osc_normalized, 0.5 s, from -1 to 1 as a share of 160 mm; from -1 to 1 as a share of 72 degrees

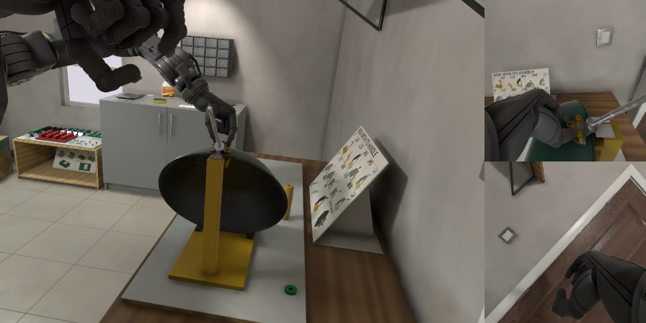R 602 -278 509, 64 0 -77, 77 0 64, 11, tips 14 23 91, 14 56 92, 5 36 62, -8 34 55, -17 33 50. L 565 217 316, 21 -49 -85, -92 -40 0, 5, tips 12 -27 104, 13 -52 106, 5 -37 60, -8 -34 54, -18 -33 48. Base. Camera 701 -532 538, -11 94 -33, 99 15 8

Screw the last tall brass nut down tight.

[0.000, 0.000, 0.000, 0.000, 0.000, 0.000, 0.73, 0.000, 0.000, 0.000, 0.000, 0.000, 0.000, 0.000, 0.000, 0.000, 0.000, 0.000, 0.000, 0.000, 0.000, 0.000, -0.006, -0.006, -0.011, 0.000, 0.000, -0.054, 1.00, 0.007, -0.044, -0.010, 0.006, 0.050, -0.014, 0.000, 0.001, 0.002, 0.000, 0.003, -0.002, 0.000, -0.005, 0.002, 0.000, 0.000, 0.000]
